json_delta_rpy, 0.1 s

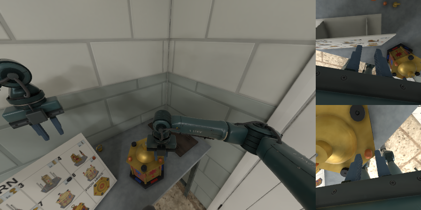R 405 -38 168, 1 1 -100, -10 -100 -1, 28. L 411 335 336, 0 1 -100, 62 -78 0, 28. Base. Camera 119 -6 619, 85 -6 -53, -7 -100 0

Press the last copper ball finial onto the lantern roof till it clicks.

{"right": {"position": {"x": 0.3, "y": -15.9, "z": 9.6}, "rotation": {"roll": -0.1, "pitch": -0.7, "yaw": 5.8}}}
